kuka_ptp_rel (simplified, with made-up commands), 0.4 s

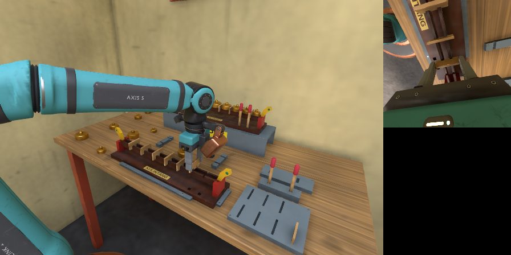R joints -3 -19 120 0 79 69, 460 23 94, 0 0 -100, 91 41 0, 55. Base. Camera 147 -459 479, 48 78 -41, 85 -52 1

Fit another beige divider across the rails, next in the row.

PTP_REL {A1 0.07, A2 0.08, A3 1.19, A4 0.00, A5 -1.26, A6 -0.07}
GRIP(44.8)
